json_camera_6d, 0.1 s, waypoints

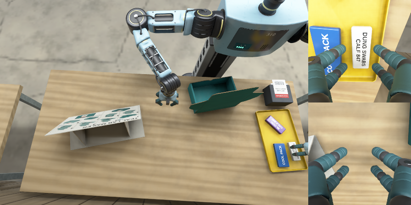R 65 -8 982, 0 32 95, 100 5 -1, 39, tips 19 -28 131, 19 28 131, -19 28 131, -19 -28 131. L 768 254 990, 0 33 95, 100 -8 3, 44, tips 19 30 131, 19 -30 131, -19 -30 131, -19 31 131. Base. Camera 1857, 0 -32 -95
{"right": {"position": [0.065, -0.008, 0.982], "rotation": [0.054, -0.945, 0.323, 0.999, 0.052, -0.014], "gripper": 0.039, "thumb": [0.019, -0.028, 0.131], "index": [0.019, 0.028, 0.131], "middle": [-0.019, 0.028, 0.131], "ring": [-0.019, -0.028, 0.131]}, "left": {"position": [0.768, 0.254, 0.990], "rotation": [-0.081, -0.942, 0.325, 0.997, -0.075, 0.031], "gripper": 0.044, "thumb": [0.019, 0.030, 0.131], "index": [0.019, -0.030, 0.131], "middle": [-0.019, -0.030, 0.131], "ring": [-0.019, 0.031, 0.131]}, "base": [0.000, 0.000, 0.000]}

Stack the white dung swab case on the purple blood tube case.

{"right": {"position": [0.065, -0.008, 0.982], "rotation": [0.054, -0.947, 0.318, 0.999, 0.052, -0.014], "gripper": 0.038, "thumb": [0.019, -0.028, 0.131], "index": [0.019, 0.028, 0.131], "middle": [-0.019, 0.028, 0.131], "ring": [-0.019, -0.028, 0.131]}, "left": {"position": [0.768, 0.262, 1.014], "rotation": [-0.081, -0.945, 0.316, 0.997, -0.074, 0.036], "gripper": 0.046, "thumb": [0.019, 0.031, 0.132], "index": [0.019, -0.031, 0.131], "middle": [-0.019, -0.031, 0.131], "ring": [-0.019, 0.030, 0.131]}, "base": [0.001, 0.001, 0.000]}
